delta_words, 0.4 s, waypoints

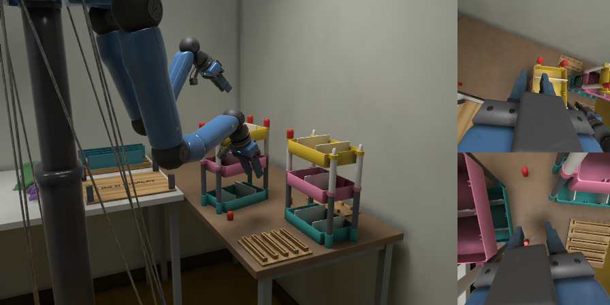R 85 452 1380, 33 90 27, 65 -1 -76, 46. L -15 182 1627, 57 72 40, 57 0 -82, 30. Base. Camera 636, 0 27 96, 100 1 0

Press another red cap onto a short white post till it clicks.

R left 83 down 122 tipnear 1 ccw 7 tipleft 1 L right 0 B500500500
